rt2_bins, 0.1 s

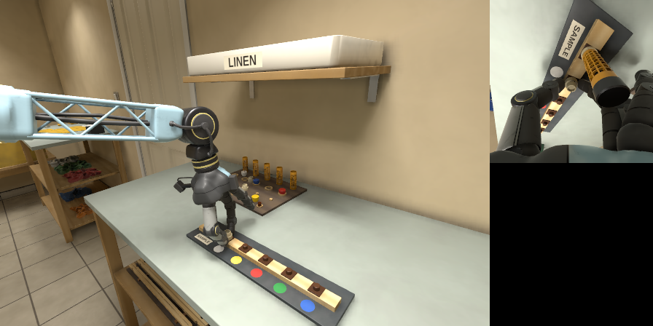R 581 11 43, 14 -11 -98, 77 63 5, 22, tips 0 -24 177, 30 115 165, 0 22 180, -30 114 165. Camera 358 -481 416, 48 81 -33, 85 -52 -5

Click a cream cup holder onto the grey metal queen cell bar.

0 128 128 132 128 128 128 215 128 128 128 128 128 128 128 128 128 128 128 128
